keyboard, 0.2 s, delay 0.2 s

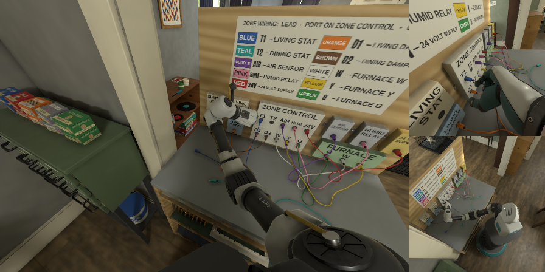R 230 391 603, 29 68 67, 93 -3 -36, 18, tips 15 24 124, 15 70 125, 6 44 74, -10 40 66, -21 39 60. Base. Head -25 39. Camera 1474, 1 65 76, 100 -1 0

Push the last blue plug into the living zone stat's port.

> d1 s1 x1 B -20 -16 3.5
